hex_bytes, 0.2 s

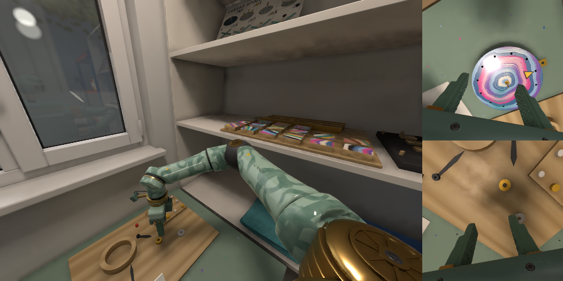R -187 495 394, 0 100 -1, -17 1 98, 48. L -586 395 16, 0 100 -1, -17 1 99, 70. Base. Camera 638, 0 35 94, 100 0 0

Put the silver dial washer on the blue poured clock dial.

65999F9147EF7FC7FE90E8008008008008008005CD800800800
